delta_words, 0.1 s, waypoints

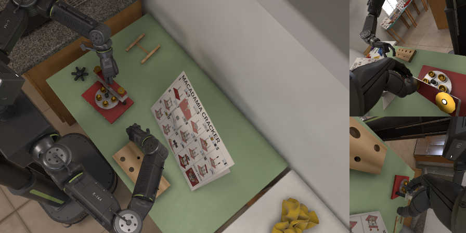R -79 1395 422, 15 71 69, -99 11 10, 44, tips 13 11 104, 20 67 106, 5 68 106, -8 34 55, -18 32 50. L -217 1364 639, 0 100 0, -28 0 96, 20, tips 16 -22 104, 20 -55 105, 5 -55 104, -8 -35 47, -18 -36 42. Base. Camera 1550, 4 94 33, 100 -4 0

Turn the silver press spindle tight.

R right 0 close 1t500501500i500500500m500500500r500500499l500500500 L right 2 up 1 away 1 cw 9 close 14t495480493i498513496m500508497r499499500l500500500 B500500500
